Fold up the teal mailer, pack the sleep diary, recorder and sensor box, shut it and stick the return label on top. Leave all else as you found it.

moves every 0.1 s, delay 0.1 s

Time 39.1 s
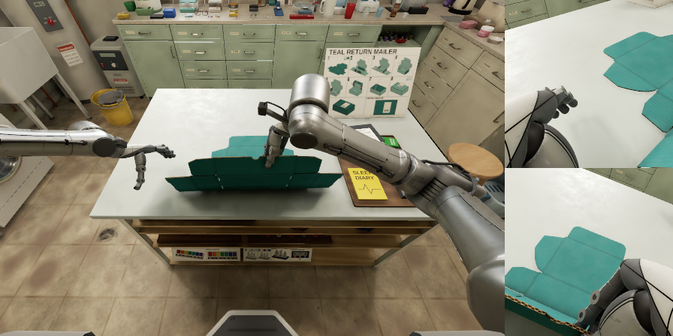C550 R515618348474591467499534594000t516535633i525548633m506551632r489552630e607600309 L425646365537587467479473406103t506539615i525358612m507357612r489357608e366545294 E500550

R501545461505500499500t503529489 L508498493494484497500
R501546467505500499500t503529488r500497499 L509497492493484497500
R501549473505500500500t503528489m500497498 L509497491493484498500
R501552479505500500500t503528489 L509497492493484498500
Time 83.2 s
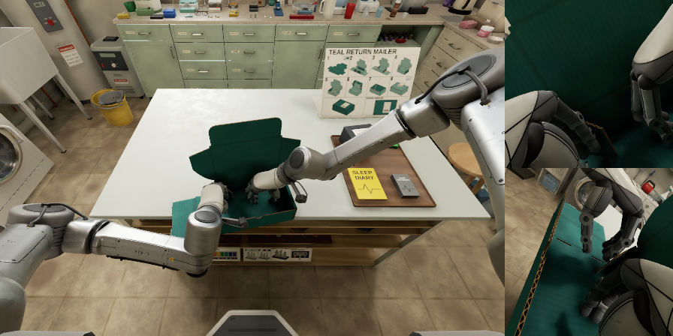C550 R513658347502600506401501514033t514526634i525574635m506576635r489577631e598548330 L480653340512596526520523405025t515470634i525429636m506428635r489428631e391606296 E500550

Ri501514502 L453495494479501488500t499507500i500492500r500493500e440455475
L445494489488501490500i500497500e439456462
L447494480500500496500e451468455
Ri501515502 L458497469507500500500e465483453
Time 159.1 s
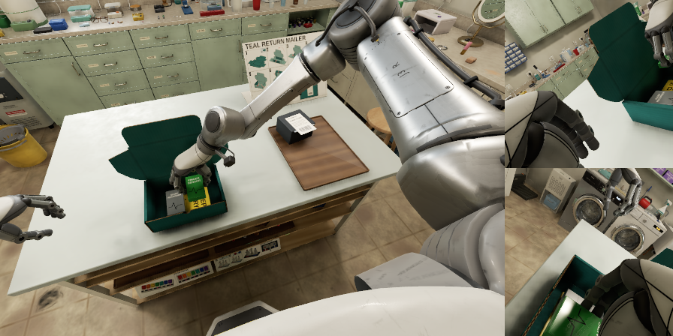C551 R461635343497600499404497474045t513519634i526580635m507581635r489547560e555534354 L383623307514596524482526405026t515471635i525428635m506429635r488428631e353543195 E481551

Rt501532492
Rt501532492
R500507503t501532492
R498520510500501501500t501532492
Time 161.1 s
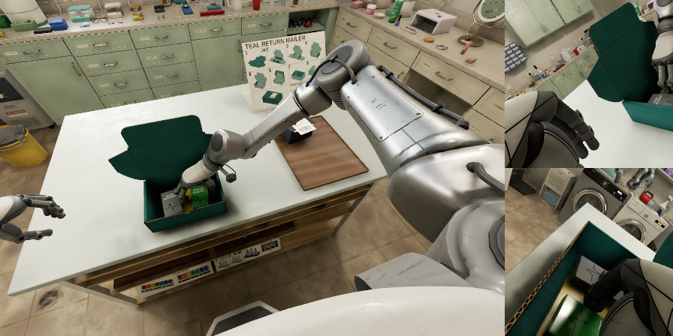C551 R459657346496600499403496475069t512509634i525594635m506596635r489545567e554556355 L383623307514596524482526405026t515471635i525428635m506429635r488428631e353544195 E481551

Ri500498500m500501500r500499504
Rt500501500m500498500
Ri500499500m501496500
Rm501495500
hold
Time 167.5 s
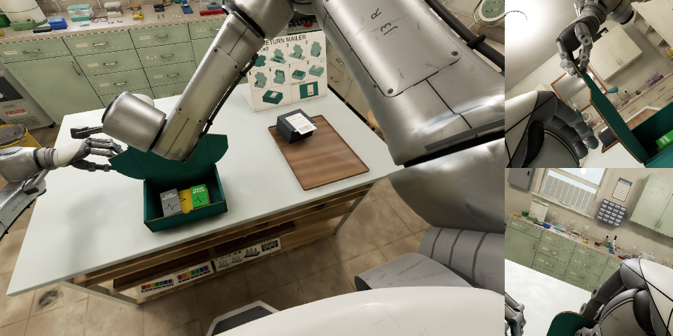C551 R430593358466591526480467592000t517542634i523556635m501556635r489544568e524508341 L399628359567570523433571477030t515473634i525426635m506426635r488426631e377596267 E481551

R502506500t503528487r500500497 L508499467500497501500
Rt502528487i498485493r500500497 L514498462500497500500
R501505498t501526488r500501497 L520498467500496499500
Rt501526488r500501497 L525500474500492499500
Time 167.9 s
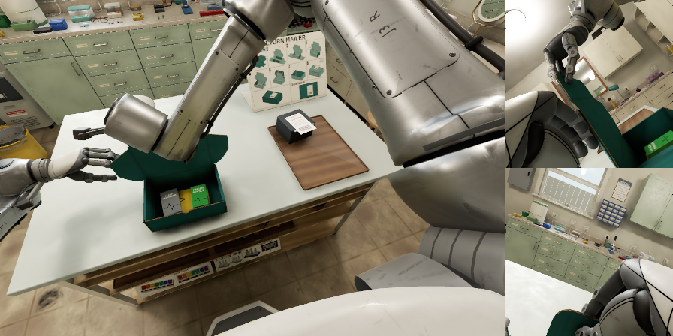C551 R430594358466590526480466592000t517544633i522557635m506557635r489544564e524509342 L404628347565571526434570473029t515473634i524427635m506426635r488426631e369600248 E481551

Rt501526488r500501497 L528500480501486499500
Rt501526488 L530500485501481499500i501499500
Rt500525488r500501498 L530500488501477500500
Rt500525488m499485491 L531499493501475500500
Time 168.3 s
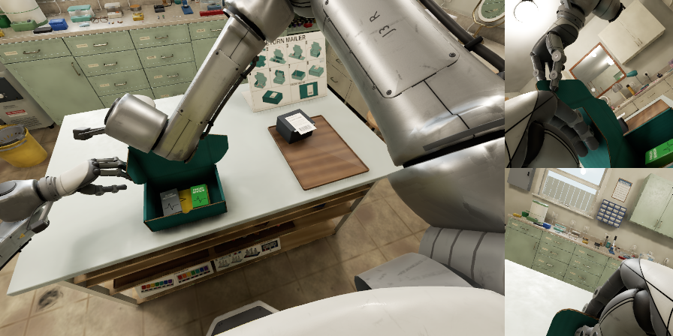C551 R430594358466590526480466592000t518544633i522557635m507557635r489545561e524509342 L415629341556572542443570457029t515473634i524428635m506426635r488426631e368605227 E481551

Rt500525488r499502499 L532499497501475499500t500500501i501497501
Rt499525489 L531500503501475499500
Rt499525489m501484491 L530500509501475500500i500499500
Rt499525489 L526499516501478500500i500501500m501497501
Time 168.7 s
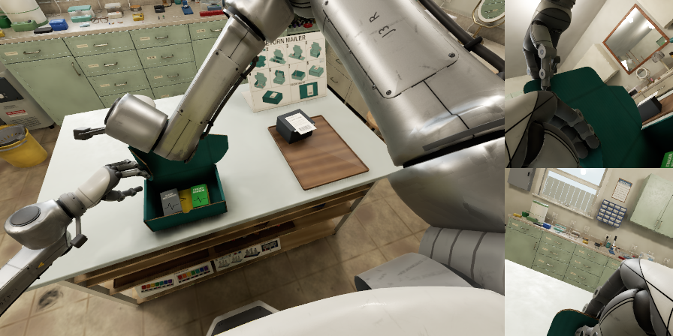C550 R429594359466590526480466592000t518544633i522557635m505557635r488547560e524510343 L426629343537571559462570440029t515473635i525425636m506428635r488426631e371610218 E481551

Rt498525489 L520498519501482500500
Rt498525489 L511499514501489500500r500499501
Rt498525489 Lr500497501
Rt497524489 Lm500501500r500496501
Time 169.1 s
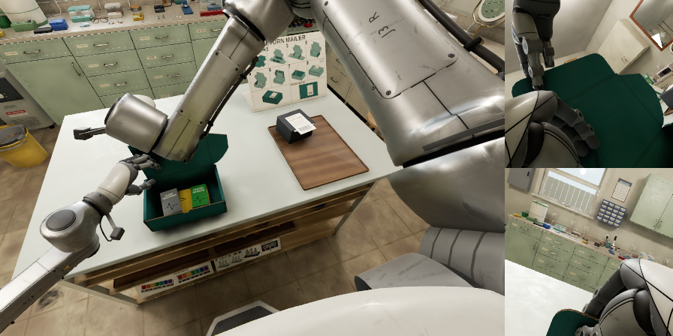C551 R429594359466590526481466592000t518544633i522557635m507557635r488547560e523510342 L430628348526570566473571435030t515473635i525426636m507425635r489428631e371610222 E481551

Rt497524489 Lr500496501
Rt497524489 Lr500495501
Rt497524489
Rt497524489 Lr500495501
Rt496524489 L502499501r500494501
Rt496524489
Rt496524489
R501499500500500500500t496524489 Lr500493501
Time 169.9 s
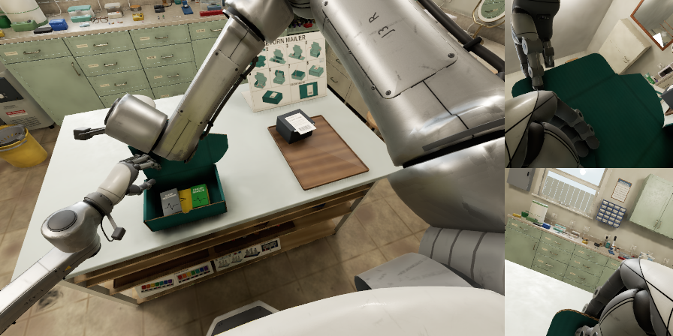C551 R429594359466590526481466592000t518544633i522557635m507557635r488547560e524510342 L430628348526570566473571435030t515473635i525426636m507426635r489428631e371611222 E481551

Rt495524489
Rt495524489
Rt495524489
Rt495524489
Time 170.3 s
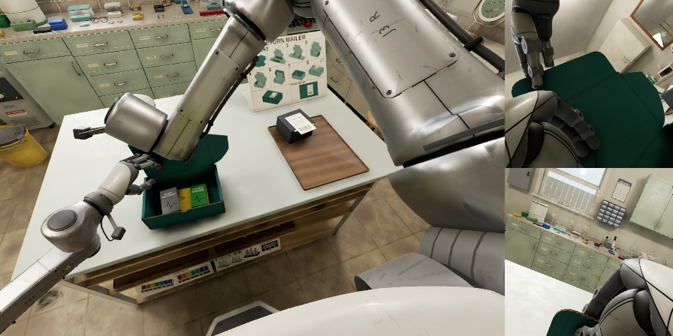C551 R430594359466590526480466592000t517544633i522557635m507557635r488547560e524509342 L430628348527570566473571435030t515473635i525426636m507426635r489424631e371610222 E481551

R501499499t495524489 Lr500498501
Rt494524489
Rt494524489 Lr499499501
Rt494524489
Rt496518493i500487495m499489494 L499499497499502500500r499499500
Rt498506498i500496499m499496498 L487499483499512500500r500499500
Rt500499500i499500500m499500500 L471500470499524500500r500500499
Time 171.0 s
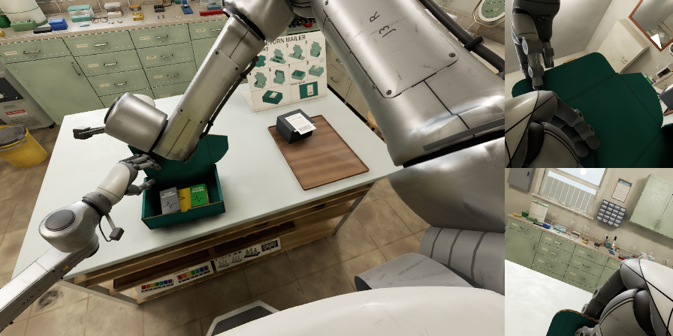C551 R429594359466590526480466592000t517543633i524557636m508557635r488547560e524509342 L428628345531571563469570436030t515473635i525426636m507426635r488424632e371610219 E481551

Ri498501500m499501500 L454500474500532500500r500501500
L448498488500534500500r500502500
R502500501t500500499i500501499m500501499 L464497498500523499500r500502500
Rt500498499i500503499m500503499 L486493501499507499500i500499500m500499500r500500499
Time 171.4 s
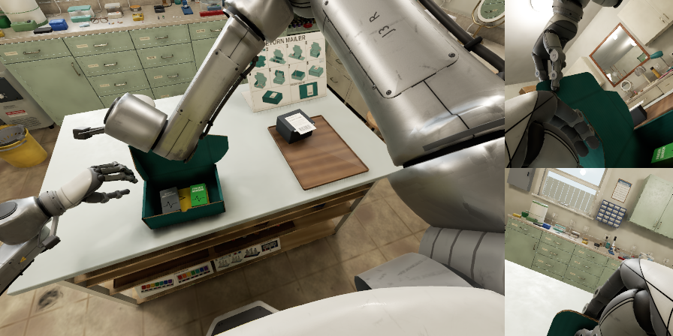C551 R430594359466590526480466592001t517541633i522559636m507558635r488547560e524510342 L412628338554571546446571455030t515473635i525426636m507427635r488425632e369607221 E481551

Rt499492500i500511500m501509499r500498503 L497470499494491499500t499504500i500496500m500496500r500496500
R502495497t498487501i502513500m500512500r500499505 L496444497490480499500t499506500i500494500m500494500r500494500
R501486497500500500500t498487501i503512500m500512501r500499506 L494430497488474498500
R501477498t499493501r501499506 L495432499488474497500
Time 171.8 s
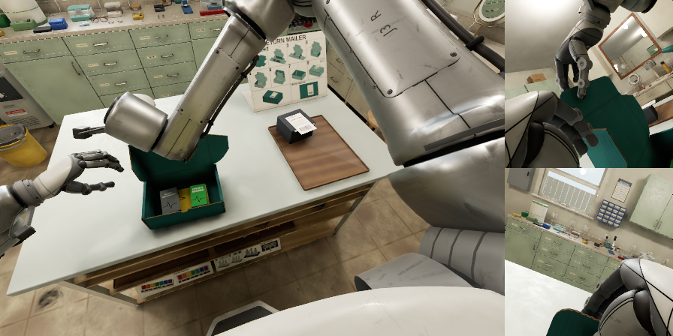C551 R430592358466590526480466592025t515529634i524571635m507571635r488546565e525508342 L409610338544576548460565435040t514478635i525421636m507421635r488420631e359589215 E481551

R501478500499500500500i502502500r501499505e505485495 L498447501491480497500
R502483501t500501500r501498504 L501463502495487498500
R501486500t500501500r500499503 L503472502496490499500
R501486499 L503473501496490499500
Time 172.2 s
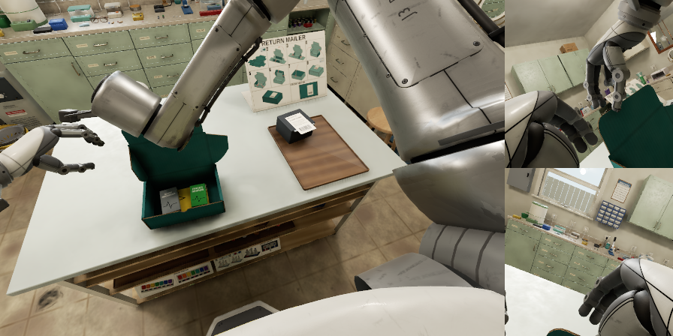C551 R429584358467591525480467592030t515528634i526573635m507574635r490544571e527503340 L408593339536579549479558421041t514478635i525420636m507420635r488420631e351560216 E481551

R501485499 L503472501496490499500
R507488500 L508477503496491499500
R515494501e511495501 L514485506496492499500
R521498503e514497503 L517491508496492500500
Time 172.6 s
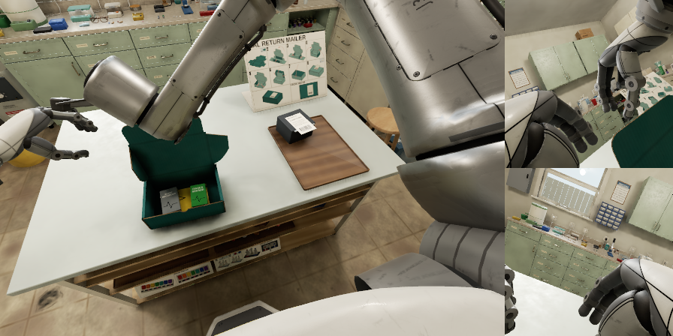C551 R432580359466591525480467592030t515528634i526573635m507574635r489544571e530500340 L411584341531581549491554416042t514478635i525420636m507420635r488420631e351537222 E481551

R522499503e516498504 L518493508496492500500
R522500502e517499504 L519493508496492500500e504485525
R522499502 L519494508496492500500
R526498503 L523494510495490500500
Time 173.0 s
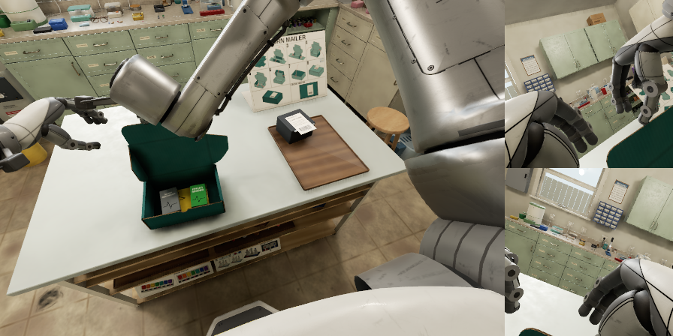C551 R440580360466591526480467592030t515528634i526573635m507574635r489544571e538498341 L417582344526584547502549413042t514478635i525420636m507420635r488420631e353529231 E481551

R543499505501497500500e542501507 L540495519493483499500
R560499509502493501500e567505508 L558497527490478498500
R570499512505483504500e594517507 L568499531490479499500
R572499511508473506500e615532499 L568499531492484500500
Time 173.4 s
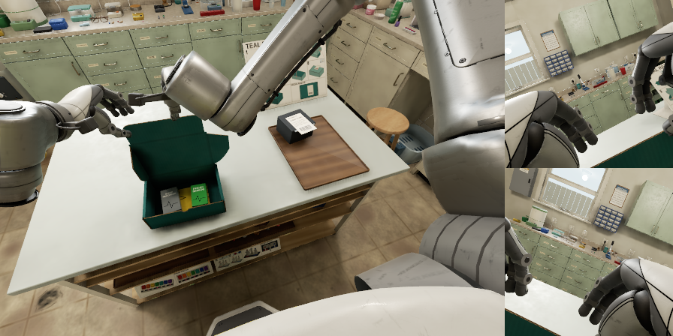C551 R462579364461589525471462588030t515528634i526573635m507574635r489544571e565501344 L437581354518589542527537411042t514478635i525420636m507420635r488420631e364522263 E481551

R571499509510469507500e623543485 L566498530496491501500
R565500507510470506500e610549473 L559497526
R545505505507478504500e575540476 L536497515500499500500
R524509505504486502500e540531486
